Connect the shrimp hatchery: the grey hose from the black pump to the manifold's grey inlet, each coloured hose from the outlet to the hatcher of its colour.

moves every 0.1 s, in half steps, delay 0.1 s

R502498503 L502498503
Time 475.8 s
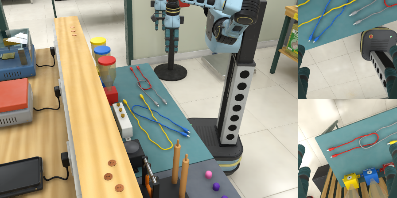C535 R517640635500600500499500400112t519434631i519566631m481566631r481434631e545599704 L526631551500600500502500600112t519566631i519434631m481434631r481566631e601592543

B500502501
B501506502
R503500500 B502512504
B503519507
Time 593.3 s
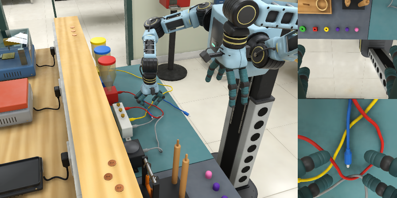C535 R503709539500600500594500535038t519473612i519527612m481528612r481473612e509638614 L556609423500600500468500595112t519566631i519434631m481434631r481566631e629569441

hold
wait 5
R506512505507508503500t500509497i500491497m500491497r500509497
R509524509512516503500
R513538511516522505500t500508498i500492498m500492497r500508498
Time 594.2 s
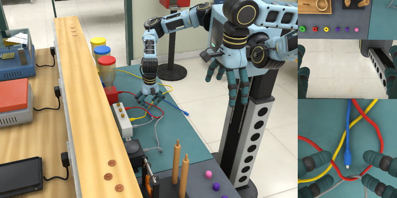C535 R504711540499600503595500531024t519480609i519521609m481521610r481479609e509639613 L556609423500600500468500595112t519566631i519434631m481434631r481566631e629569441

R513546511519524506500t500505497i500492495m500492495r500509495
R510552507516520505500t500501499i500499499m500499499r500501499
R508554504t500500501i500500501m500499500r500500501
R503550500m500501502r500498502
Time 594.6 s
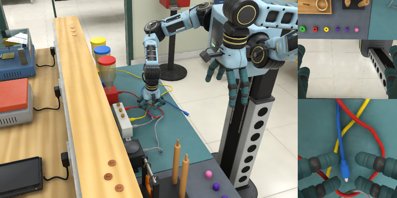C535 R505718541498599511598500522019t519482608i519517608m481518608r481483608e510643609 L556609423500600500468500595112t519566631i519434631m481434631r481566631e629569441

R500542500t500500501
R499532498
R500524500
hold
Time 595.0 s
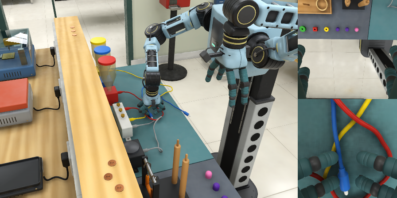C535 R505723541497599512598500521020t519482609i519518609m481518609r481482609e511645607 L556609423500600500468500595112t519566631i519434631m481434631r481566631e629569441

hold
hold
R501502502
hold
hold
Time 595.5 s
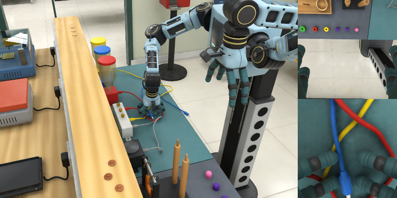C535 R505724540497599512598500521019t519482609i519518609m481518609r481482609e511645607 L556609423500600500468500595112t519566631i519434631m481434631r481566631e629569441

R506500501500506500500r500501501
R508500501499512498500
R510502500490512497500
R507506500483506497500
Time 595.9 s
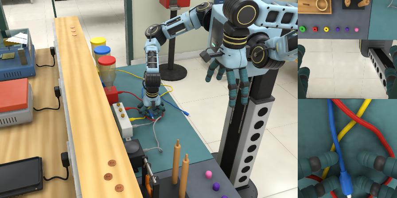C535 R506724540498599511599500517019t519482609i519518609m481518609r481482609e511646607 L556609423500600500468500595112t519566631i519434631m481434631r481566631e629569441

R506506501483502497500t500499500
hold
hold
hold
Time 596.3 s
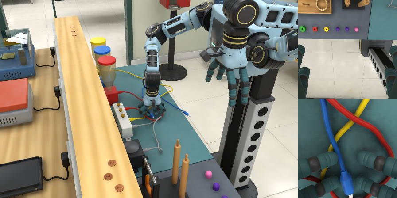C535 R506725540499600504599501516020t519482608i519518609m481518609r481482609e512646610 L556609423500600500468500595112t519566631i519434631m481434631r481566631e629569441

hold
R503504500496500498500t500504501i500495500m500495500r500506500
R503504500490500497500
Rt500504501i500495500m500495500
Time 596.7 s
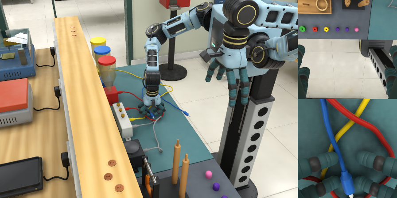C535 R506725540499600502599500516014t519485609i519515610m481515609r481485610e512646611 L556609423500600500468500595112t519566631i519434631m481434631r481566631e629569441

R502502503t500504501i500495500m500499500
R501494509t500505500i500495499r500500499
R502480516499502498500t500505500i500495499m500500499
R502456516500508500500t500505500i500495500
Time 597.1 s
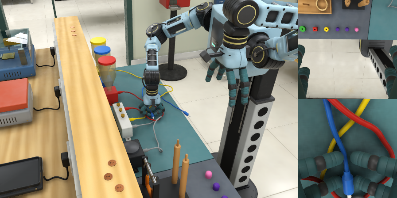C535 R506724540500600500599500516003t519490609i519510609m481515610r481486609e512646613 L556609423500600500468500595112t519566631i519434631m481434631r481566631e629569441

R501432514500518500500t500505500i500495500
R497416507500538500500t500505500i500495500
R492414499500560500500t500505500i500495500
R483434490502582499500t500505499i500494499
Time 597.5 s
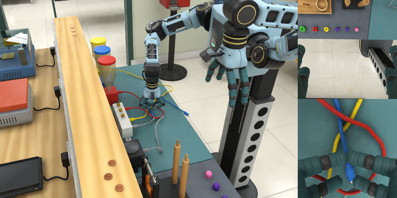C535 R506713542500600499600500500000t519494610i519506610m481514609r481486609e511642617 L556609423500600500468500595112t519566631i519434631m481434631r481566631e629569441

R474460484502598499500t500506499e493494483
R469484481502606499500t500505495i500492493m500493496r500507496
R464496477500610500500t500503497i500495496m500496499r500504499
R462500475500612500500t500501496i500496495
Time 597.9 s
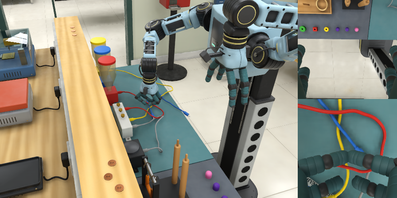C535 R500708538500600501582500442000t519495610i519506611m481510607r481490607e511642614 L556609423500600500468500595112t519566631i519434631m481434631r481566631e629569441

R460506472498612501500t500501498
R458522473498602501500
R460540475498588501500i500497497
R467552482498560501500
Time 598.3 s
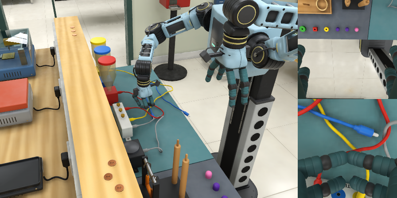C535 R495711534500600500545500411000t519494609i519506610m481510608r481490608e511646608 L556609423500600500468500595112t519566631i519434631m481434631r481566631e629569441

R476554488498534501500t500501498
R486540495i500498498
R494522499
Rt500505497i500493495m500496497r500504497
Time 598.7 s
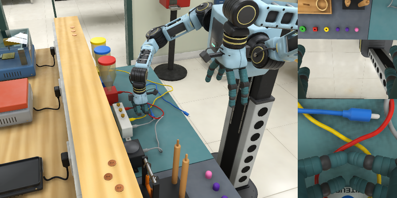C535 R491718532500600500532500405000t519494609i519506609m481510608r481490608e512649605 L556609423500600500468500595112t519566631i519434631m481434631r481566631e629569441

Rt500511492i500484486m500487490r500513490
Rt500516486i500478476m500481481r500519481
Rt500515485i500478475m500484484r500516484
R501496502t500515486m500486486r500514486
R502478503t500507493i500486485m500493494r500507494
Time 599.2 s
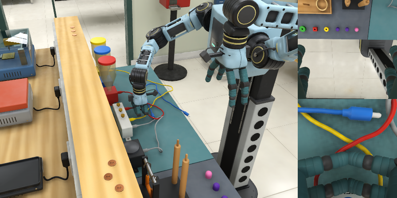C535 R491718532500600500532500405000t519496607i519505609m481505604r481495603e513649605 L556609423500600500468500595112t519566631i519434631m481434631r481566631e629569441

R502458503500496500500t500490502i500505499m500508504r500491504
R511442509500474500500t500479505i500520503m500521508r500479508
R522438514500448500500t500478505i500522504m500521508r500478508
R531454519500420500500t500485503m500516505e489470525
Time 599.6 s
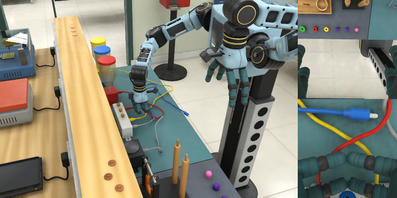C535 R492712533500600500537500407015t519483611i519514610m481516609r481484609e511646607 L556609423500600500468500595112t519566631i519434631m481434631r481566631e629569441

R540476521500400500500e492474526
R541496522502390499500
R541506522502384499500r500499500
R541508520502382499500m500501500
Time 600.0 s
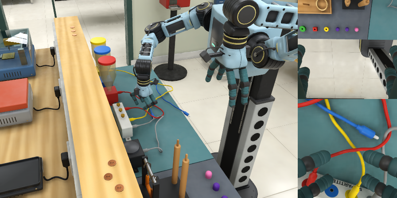C535 R498708536500600500578500437038t519473612i519527612m481527612r481473612e510643611 L556609423500600500468500595112t519566631i519434631m481434631r481566631e629569441

R537510517500382500500
R537510513500390500500
R533508511500402500500
R526506508500420500500
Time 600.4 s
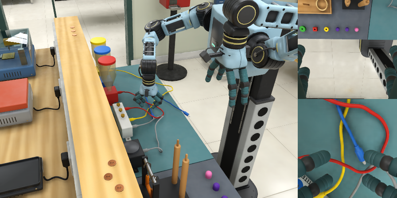C535 R503710538500600500600500494038t519473612i519527612m481527612r481473612e510641613 L556609423500600500468500595112t519566631i519434631m481434631r481566631e629569441

R519504506500440500500
R512504503500462500500
hold
R504500502
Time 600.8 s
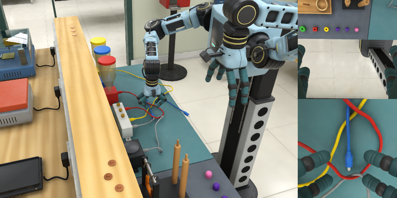C535 R506711539500600500597500526038t519473612i519527612m481527612r481473612e510641614 L556609423500600500468500595112t519566631i519434631m481434631r481566631e629569441

hold
hold
hold
R505512504500506500500t500509497i500491497m500491497r500509497
R508524504500512500500
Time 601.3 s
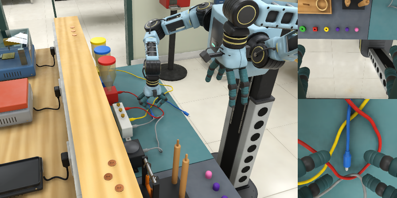C535 R506711539500600500596500528038t519473612i519527612m481527612r481473612e510641614 L556609423500600500468500595112t519566631i519434631m481434631r481566631e629569441

R512538503500518500500t500505498i500495498m500495498r500505498
R512544503500518500500t500506496i500491495m500491495r500509495
R508550501500514500500t500501499i500499499m500499499r500501499
R504550499t500506497i500492495m500492495r500508495
